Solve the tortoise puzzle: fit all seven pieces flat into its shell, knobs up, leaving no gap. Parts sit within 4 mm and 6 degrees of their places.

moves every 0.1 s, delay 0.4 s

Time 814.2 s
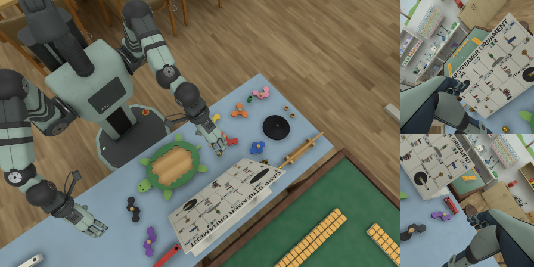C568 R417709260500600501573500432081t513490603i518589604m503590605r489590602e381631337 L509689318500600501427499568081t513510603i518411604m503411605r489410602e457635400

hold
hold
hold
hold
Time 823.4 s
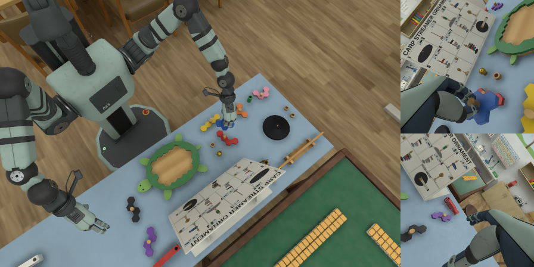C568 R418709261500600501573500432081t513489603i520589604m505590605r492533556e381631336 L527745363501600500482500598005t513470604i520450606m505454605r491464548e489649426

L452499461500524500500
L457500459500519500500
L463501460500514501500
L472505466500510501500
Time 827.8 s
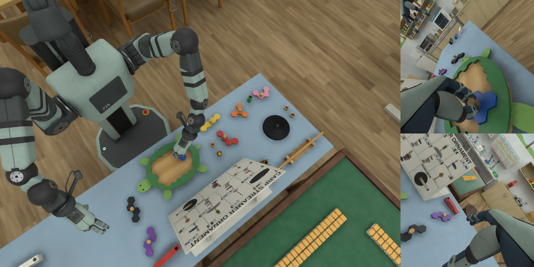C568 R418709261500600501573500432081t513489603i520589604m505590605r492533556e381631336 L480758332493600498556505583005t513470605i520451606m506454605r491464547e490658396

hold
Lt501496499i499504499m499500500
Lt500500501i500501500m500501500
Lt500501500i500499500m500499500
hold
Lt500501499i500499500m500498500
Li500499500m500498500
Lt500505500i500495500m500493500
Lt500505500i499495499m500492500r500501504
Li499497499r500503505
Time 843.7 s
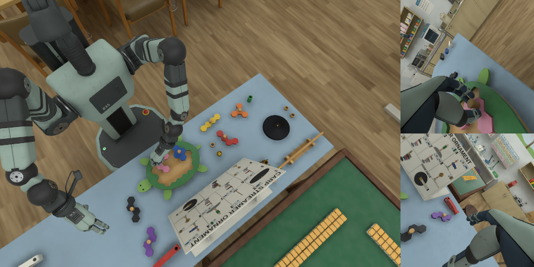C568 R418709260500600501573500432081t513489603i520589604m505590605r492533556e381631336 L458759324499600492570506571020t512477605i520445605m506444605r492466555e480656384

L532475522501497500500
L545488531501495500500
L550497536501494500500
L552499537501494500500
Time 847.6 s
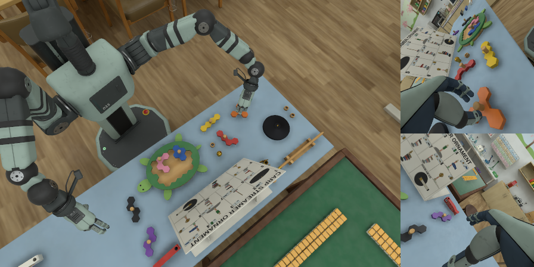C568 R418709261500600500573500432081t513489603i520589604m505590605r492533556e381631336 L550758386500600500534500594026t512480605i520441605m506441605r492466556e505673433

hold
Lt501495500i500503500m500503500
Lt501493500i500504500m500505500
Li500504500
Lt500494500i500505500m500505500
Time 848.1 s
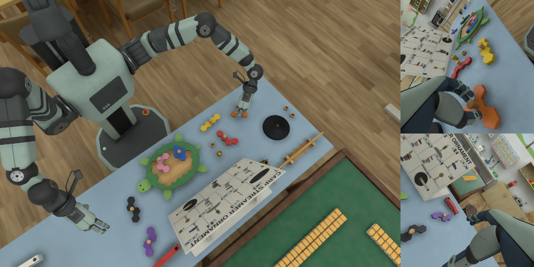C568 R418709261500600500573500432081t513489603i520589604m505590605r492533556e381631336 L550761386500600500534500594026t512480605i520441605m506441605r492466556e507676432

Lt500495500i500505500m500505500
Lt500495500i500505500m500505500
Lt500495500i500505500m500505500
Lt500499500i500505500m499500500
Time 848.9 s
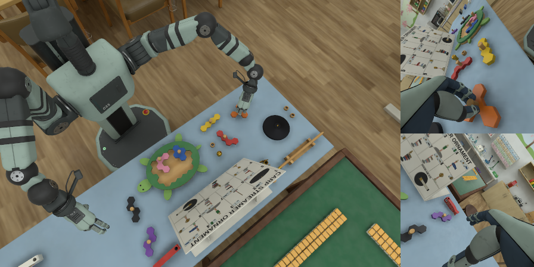C568 R418709261500600500573500432081t513489603i520589604m505590605r492533556e381631336 L550761386500600500534500594008t513471605i520450606m506450606r492466556e506676432

L499494500i499502499r500500497
L499486500i499503499
L496475498t500493498m500504498r500500498
L491466495500499500500r500500498
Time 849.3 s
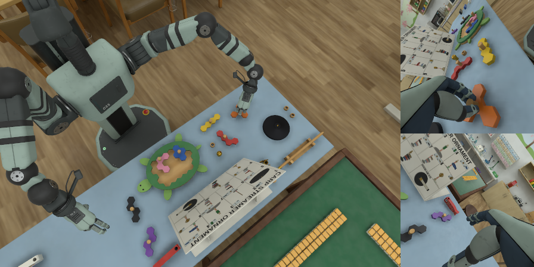C568 R418709261500600500573500432081t513489603i520589604m505590605r492533556e381631336 L550761386500600500534500594006t513469605i520451605m505450606r492466555e506676432

L480465487
L465474475501498500500
L455486467501498500500r500499498e482471491
L452495464500497500500m499505498e484476490
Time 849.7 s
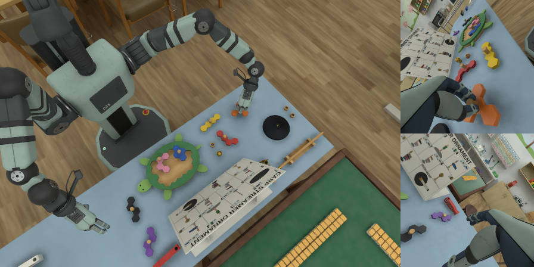C568 R418709261500600500573500432081t513489603i520589604m505590605r492533556e381631336 L550754386500600500534500594006t513469605i520451605m506450606r492466552e505672433

L451500463499497500500t500492497i499504499
L450501463500497501500r500499499
L449501463500497501500t500494498i500503499m500504498
L450501463500496500500
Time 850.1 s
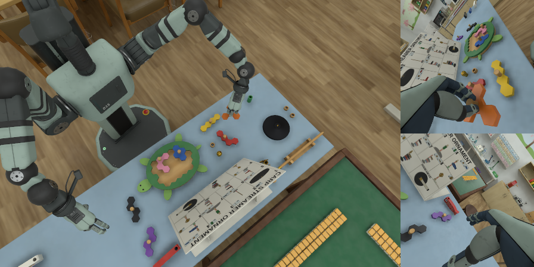C568 R418709261500600501573500432081t513489603i520589604m505590605r492533556e381631336 L535745375500600500531500595006t513469605i520451605m506450606r492466550e497659431

L451501464499496500500
L451501464499497500500
L450501463500497500500
L450501463500497500500
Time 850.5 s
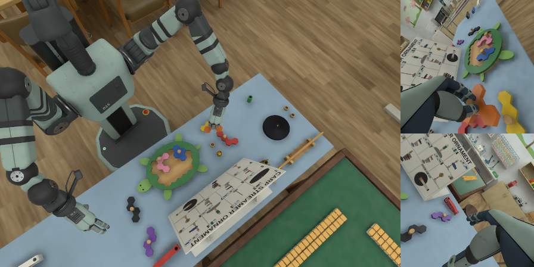C568 R418709261500600500573500432081t513489603i520589604m505590605r492533556e381631336 L514746359500600500526500596006t513469605i520451605m505450605r492465549e492651424

L453502466499497500500
L458502469
L463501473500499500500
L470500478500499500500
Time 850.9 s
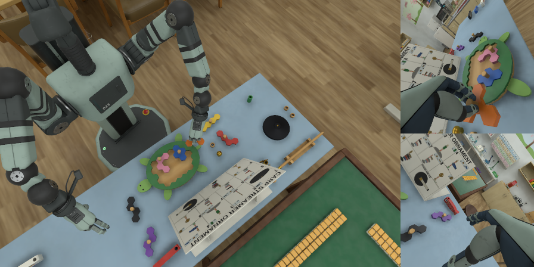C568 R418709261500600500573500432081t513489603i520589604m505590605r492533556e381631336 L493747343500600501521499598006t513469605i520451605m505450605r492465549e485647413

L476500484
L483500489
L490500494
L496499498
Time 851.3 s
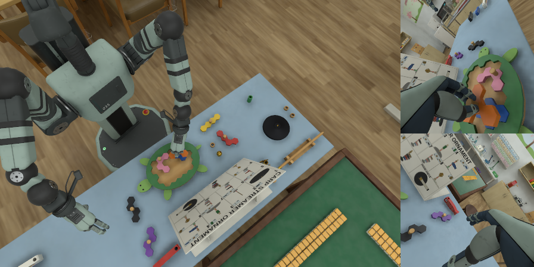C568 R418709261500600501573500432081t513489603i520589604m505590605r492533556e381631336 L476748331500600501519499598006t513469605i520451605m505450605r492465549e478645400

hold
hold
hold
hold
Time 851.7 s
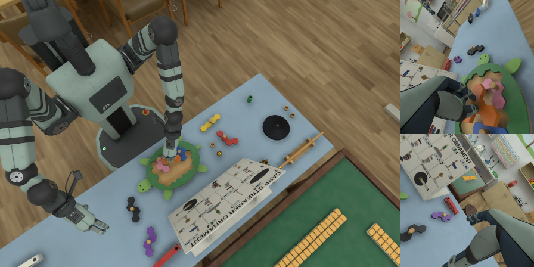C568 R418709260500600501573500432081t513489603i520589604m505590605r492533556e381631336 L470748326500600500518500598006t513469605i520451605m505450605r492465549e474645394

L501500502
hold
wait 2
L499502501497502499500
L498505501495504499500
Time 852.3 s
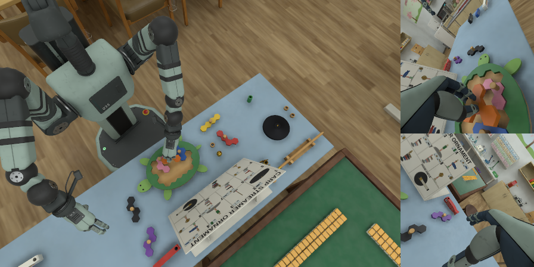C568 R418709260500600501573500432081t513489603i520589604m505590605r492533556e381631336 L470748326500600500518500598006t513469605i520451605m505450605r492465549e474645394

L499510501
L500513501499501499500
L500512501
L499509501
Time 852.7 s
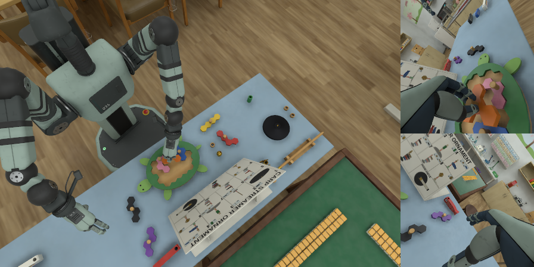C568 R418709260500600501573500432081t513489603i520589604m505590605r492533556e381631336 L470749326501600499520501598006t513469605i520451605m505450605r492465549e474646394

L499505501
hold
hold
hold
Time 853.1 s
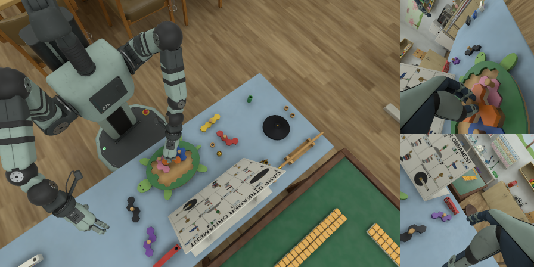C568 R418709260500600501573500432081t513489603i520589604m505590605r492533556e381631336 L470754326502600496522504597006t513469605i520451605m505450605r492465549e477649392

L500500501
L500501501500501500500
L500503500
L500504500
L499504501
L499504501
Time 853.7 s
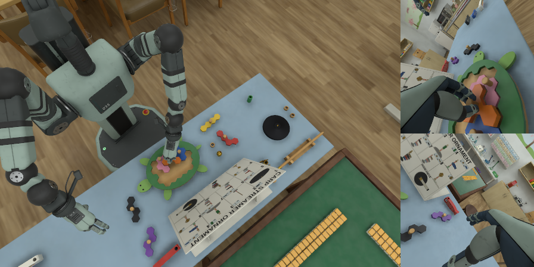C568 R418709261500600501573500432081t513489603i520589604m505590605r492533556e381631336 L470755326502600496522504597006t513469605i520451605m505450605r492465549e478650391

L500503502
L500502502
L499502502
L499503501
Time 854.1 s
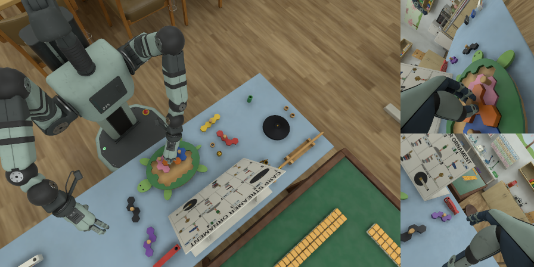C568 R418709260500600501573500432081t513489603i520589604m505590605r492533556e381631336 L470757326502600496523504597006t513469605i520451605m505450605r492465549e478651390

hold
hold
hold
L500500501t500497499i499502499m500502499
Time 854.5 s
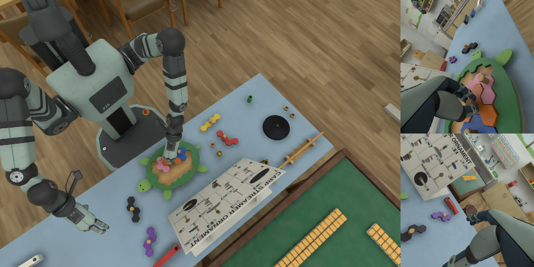C568 R418709261500600501573500432081t513489603i520589604m505590605r492533556e381631336 L470758326502600496523504597006t513469605i520451605m505450605r492465549e479652390

Lt500501500i500501500m500501500
Li500499500m500499500
Lt500501500
Lt500501500i500498500m500499500
Lt500501500m500498500
Lt500505500i500494500m500495500
Lt500506500m500494500r500501503
Li500496500m500496500r500501504
Li500499500m500499500r500501505
Lm500502500r500501504
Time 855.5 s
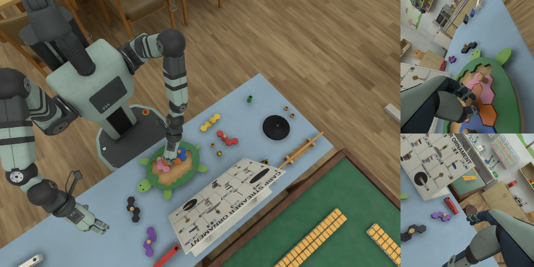C568 R418709260500600501573500432081t513489603i520589604m505590605r492533556e381631336 L470759326502600496523504597010t513471605i520449605m505448605r492465549e479652389

hold
hold
L500490501t500503500i500497500m500497500r500500501
L501479502
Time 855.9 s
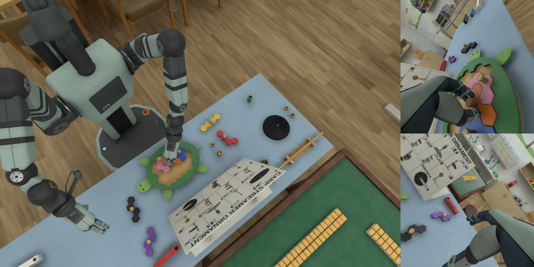C568 R418709261500600501573500432081t513489603i520589604m505590605r492533556e381631336 L470759327502600496523504597020t513476605i520444605m505443605r492466552e479652389

L507469509500499500500t500503500
L515465518500498501500
L528475531501496501500
L540488541501494500500
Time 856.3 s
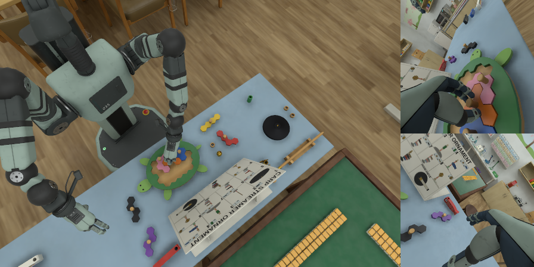C568 R418709260500600501573500432081t513489603i520589604m505590605r492533556e381631336 L470758326502600496523504597020t513477605i520444605m505444605r492467555e479651390

L546497547501493500500
L547499548502492501500
L546500548502492501500
L545499548502492500500
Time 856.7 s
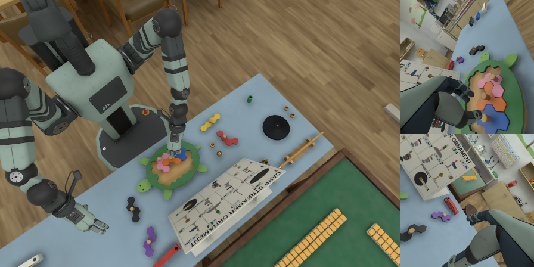C568 R418709261500600501573500432081t513489603i520589604m505590605r492533556e381631336 L477745333501600496520503598026t512480605i520442605m505441605r492466555e477644403

L541500545501493500500
L538501540501495500500e507509530
L528510529501497500500
L518518519501497500500
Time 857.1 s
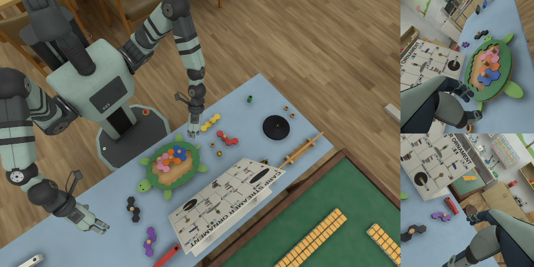C568 R418709261500600501573500432081t513489603i520589604m505590605r492533556e381631336 L497745353500600498509502600026t512480605i520442605m505441605r492466555e483644421

L509520510
L503516504
L499509500
hold
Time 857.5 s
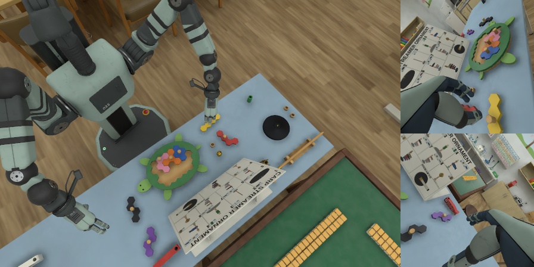C568 R418709261500600501573500432081t513489603i520589604m505590605r492533556e381631336 L512746369500600499501501600026t512480605i520442605m505441605r492466555e486647434

hold
hold
hold
hold
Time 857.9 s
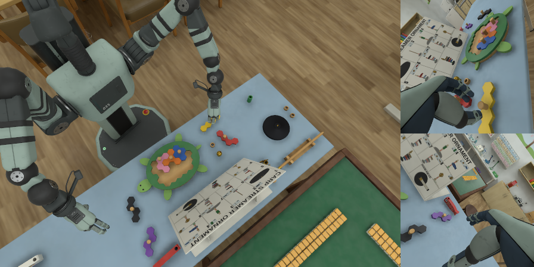C568 R418709261500600501573500432081t513489603i520589604m505590605r492533556e381631336 L515753372500600500499500600026t512480605i520442605m505441605r492466555e490651433

hold
L499499500
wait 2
L499508499
L499517498
L499520499
L499516500
L499509500
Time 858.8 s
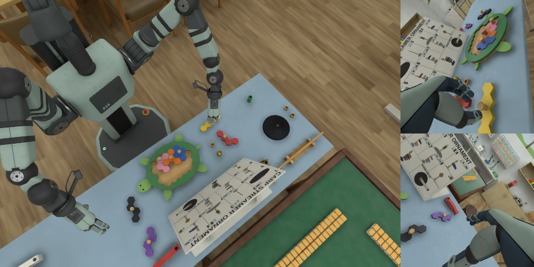C568 R418709261500600500573500432081t513489603i520589604m505590605r492533556e381631336 L515753372500600500500500600026t512480605i520442605m505441605r492466555e490651433

hold
hold
hold
Lt500495500i500503500m500504500
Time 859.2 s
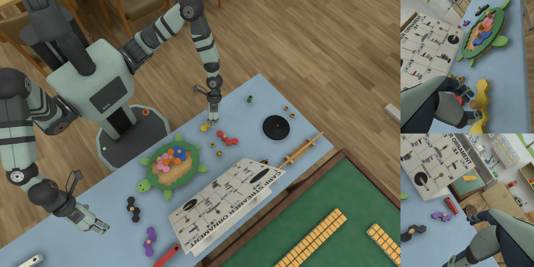C568 R418709261500600501573500432081t513489603i520589604m505590605r492533556e381631336 L514760371500600500499500600026t512480605i520442605m505441605r492466555e495656431

Lt500493500i500505500m500505500
Lm500505500
Lt500494500i500505500m500506500
Lt500495500i500505500m500505500
Lt500495500i500505500m500506500
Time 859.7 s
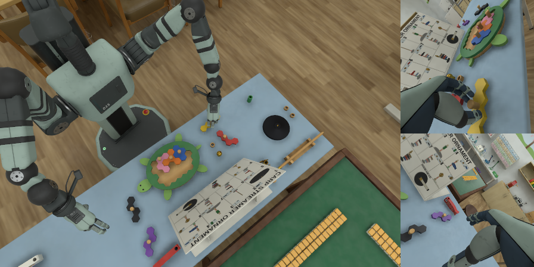C568 R418709261500600501573500432081t513489603i520589604m505590605r492533556e381631336 L514761371500600500500500600025t512480605i520442605m505442605r492466555e495656430

Lt500495500i499505500m500506500
Lt500499500i499506500m500501500
Lt500495498i499502499m500502498
Lt501490496i499503498m500503497r500500498
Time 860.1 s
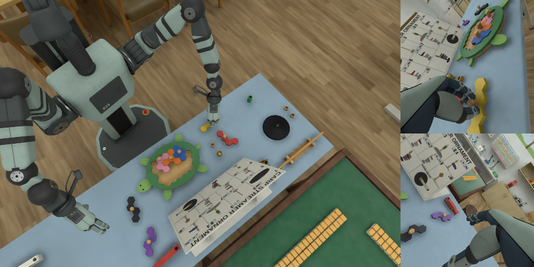C568 R418709261500600500573500432081t513489603i520589604m505590605r492533556e381631336 L514761371500600500500500600010t513471605i520449605m505449606r492466555e495656430

hold
Lt501493498m500503499r500500497
L499494500
L499485500r500500498
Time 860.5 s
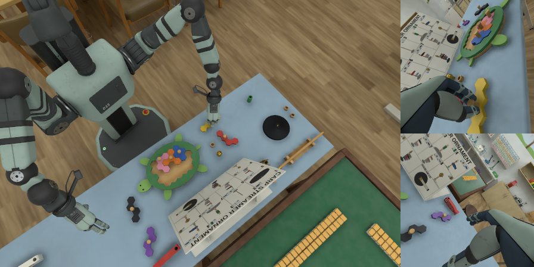C568 R418709261500600501573500432081t513489603i520589604m505590605r492533556e381631336 L514761371500600500500500600007t512471605i520452606m505451605r492466555e495656430

L496473496r500500498
L492463489500501500500
L485465475500502500500
L476478457500503500500r500499499
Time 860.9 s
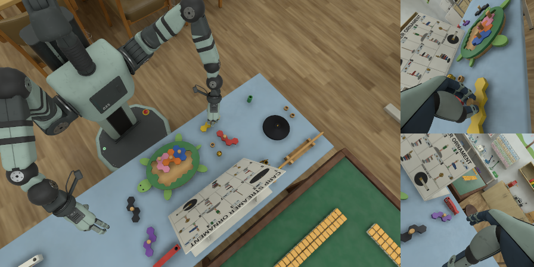C568 R418709261500600501573500432081t513489603i520589604m505590605r492533556e381631336 L514760371500600500499500600006t513470604i520451605m505451605r492466553e495656431

L470491446501503500500
L468499442500504500500
L467502442499504500500
L466502442499504500500t500493498m500504498r500499499
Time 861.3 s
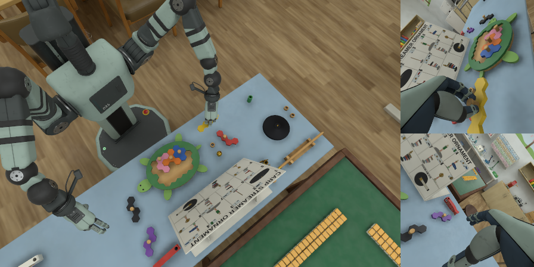C568 R418709261500600500573500432081t513489603i520589604m505590605r492533556e381631336 L510747364500600500501500600006t513470604i520451605m505451605r492466551e487648430

L468502446500503500500t500492498r500499498
L471502449500503500500t501491497i499505499m500505498
L475502455499503500500r500499498
L479501463
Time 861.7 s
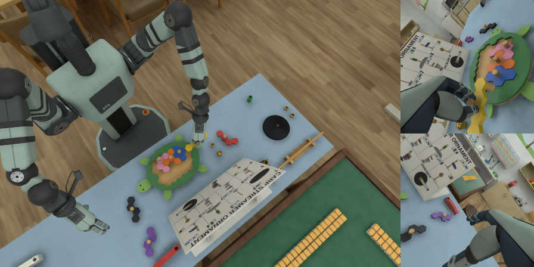C568 R418709260500600501573500432081t513489603i520589604m505590605r492533556e381631336 L497746339500600500507500600006t513470604i520451605m505451605r492465550e485647411

L484501472
L489500481
L493500489
hold
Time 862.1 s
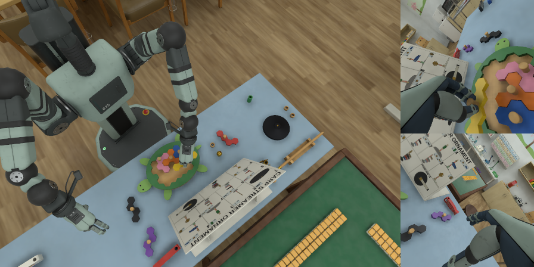C568 R418709260500600501573500432081t513489603i520589604m505590605r492533556e381631336 L485748318500600500511500599006t513469604i520451606m506451605r492464548e480650394

L500499500
hold
L500499501
hold
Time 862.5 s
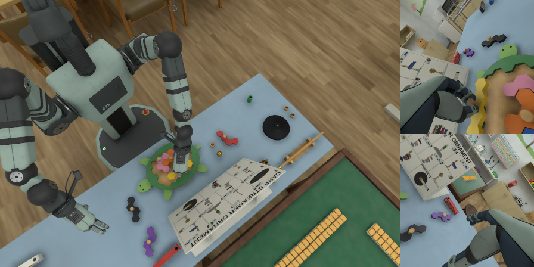C568 R418709260500600501573500432081t513489603i520589604m505590605r492533556e381631336 L481748310500600500511500599006t513469604i520451606m506451605r492464547e477652387

hold
L500499502
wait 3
L500503502497499501500
L501506503494499501500
L501510503495499501500
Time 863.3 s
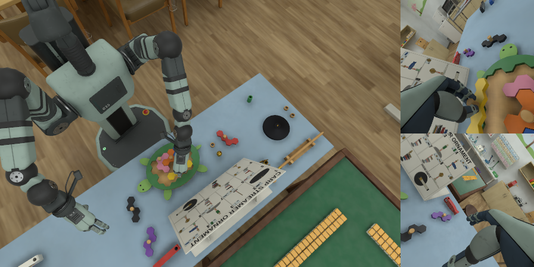C568 R418709260500600501573500432081t513489603i520589604m505590605r492533556e381631336 L481748311500600500511500599006t513469604i520451606m506451605r492464547e476652387

L500513502
L499513501
L499511501
L499508501
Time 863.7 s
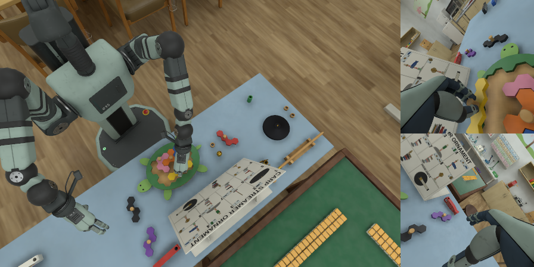C568 R418709260500600501573500432081t513489603i520589604m505590605r492533556e381631336 L482750311499600495510505599006t513469604i520451606m506451605r492464547e478653387

L500506501
L500505501
L500504501
L501503500t500492498
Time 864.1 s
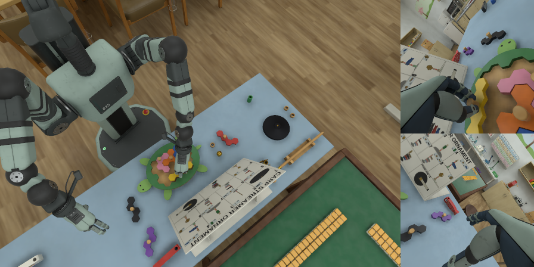C568 R418709260500600501573500432081t513489603i520589604m505590605r492533556e381631336 L481755311499600494510506599006t513469604i520451606m506451605r492464547e480656386

L503502499
L503502499
L501503501
hold
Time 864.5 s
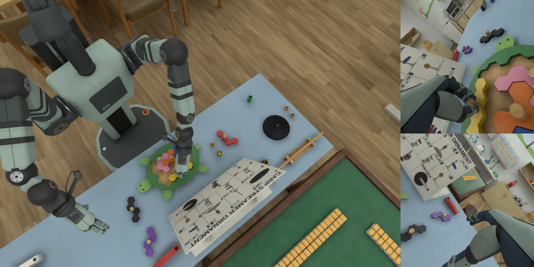C568 R418709260500600501573500432081t513489603i520589604m505590605r492533556e381631336 L482757311499600494510506599006t513469604i520451606m506451605r492464547e481658385

hold
L500500501
hold
Lt500494498i500503499m499503499
